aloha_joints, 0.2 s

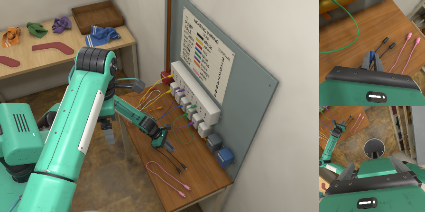R joints 160 13 -103 80 -24 107 -111, 349 6 1533, 0 0 -100, 0 -100 0, 110. L joints 41 65 -64 110 49 -43 25, 596 316 869, 56 -27 -78, -44 -90 0, 14. Torso joints 691. Base. Camera 416 -467 2110, 10 66 -74, 99 -16 -1
[0.712, 1.126, -1.110, 1.919, 0.853, -0.750, 0.440, 0.12, 2.790, 0.224, -1.802, 1.391, -0.411, 1.860, -1.939, 1.00, 0.691, 0.000, 0.000, 0.000]

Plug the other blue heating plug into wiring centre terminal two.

[0.667, 1.245, -1.057, 2.081, 0.779, -0.813, 0.633, 0.00, 2.789, 0.224, -1.802, 1.391, -0.412, 1.860, -1.940, 1.00, 0.691, 0.000, 0.000, 0.000]
